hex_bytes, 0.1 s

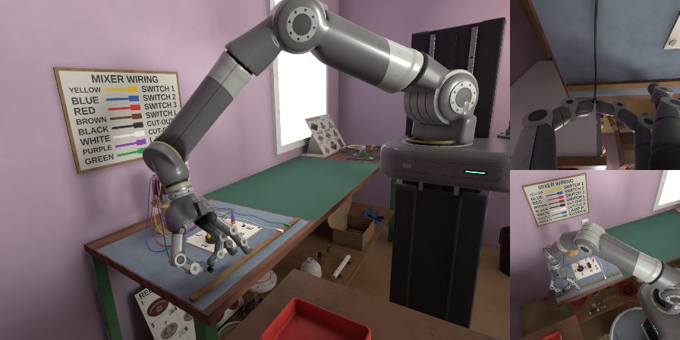R -134 371 578, 29 93 -24, 68 -2 73, 3, tips 0 -15 158, 30 98 175, 0 12 160, -30 99 174. Base. Camera 424, -2 25 97, 100 7 0

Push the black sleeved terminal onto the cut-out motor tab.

800800800800800800FFF800800800800800800800800800800800800800800800
